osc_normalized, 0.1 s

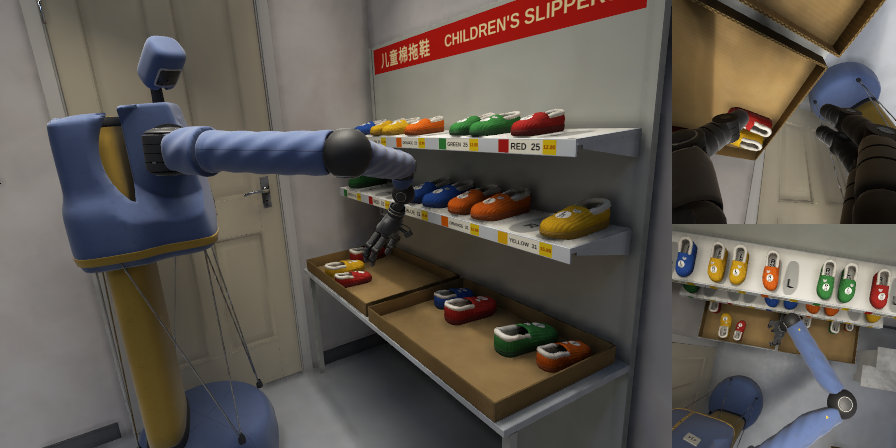R 724 -207 215, -23 37 -90, -87 -49 2, 88, tips 0 -56 176, 15 54 178, -15 54 178. Base. Camera 171 -1548 729, 27 93 -26, 95 -31 -9

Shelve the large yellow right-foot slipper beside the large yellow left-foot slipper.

[-0.035, 0.130, -0.045, -0.023, -0.006, 0.113, -0.15, 0.000, 0.000, 0.000, 0.000, 0.000, 0.000, 0.000, 0.000, 0.000, 0.000, 0.000, 0.000]
